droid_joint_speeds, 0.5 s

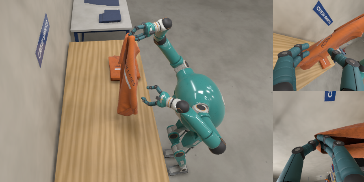R joints 162 45 -54 65 -117 81 40, 509 -9 1601, 95 31 -8, -8 -3 -100, 0, tips 0 -4 146, 12 4 147, -12 5 148. L joints 124 115 -53 116 -50 44 -48, 443 228 1354, 70 -69 -19, -43 -62 65, 49, tips 0 34 146, 12 -33 147, -12 -33 147. Torso joints 410. Base. Camera 664 1175 2375, -12 -69 -72, -99 14 3

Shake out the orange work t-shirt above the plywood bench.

[0.00, 0.00, 0.00, 0.00, 0.00, 0.00, 0.00, 1.00, 0.000, 0.000, 0.000, 0.000, 0.000, 0.000, 0.000, 0.000, 0.000, -0.07, 0.02, -0.01, -0.02, 0.15, 0.05, 0.37, 0.61, 0.000, 0.000, 0.000, 0.000, 0.000, 0.000, 0.000, 0.000, 0.000, 0.000, 0.000, 0.000, 0.000]
